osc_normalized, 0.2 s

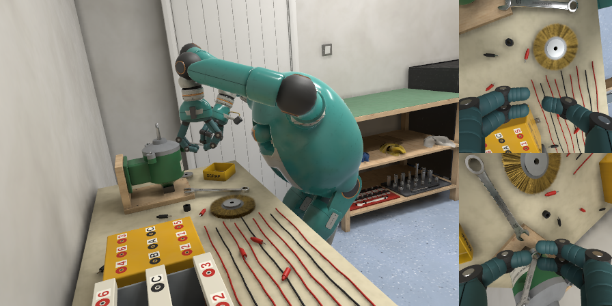R 396 115 979, 49 9 -87, 59 70 41, 4, tips 0 -13 128, 12 9 131, -12 9 131. L 456 279 1019, 0 0 -100, -92 38 0, 14, tips 0 16 130, 12 -15 131, -12 -15 131. Base. Camera 638 1173 1282, -27 -92 -29, -94 32 -12

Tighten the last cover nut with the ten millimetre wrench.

[0.000, 0.000, 0.000, 0.000, 0.000, 0.000, 1.00, 0.000, 0.000, 0.000, 0.000, 0.000, 0.000, 0.000, 0.000, 0.000, 0.000, 0.000, 0.000, 0.000, 0.000, 0.000, 0.78, 0.000, 0.000, 0.000, 0.000, 0.000, 0.000, 0.000, 0.000, 0.000, 0.000, 0.000, 0.000]
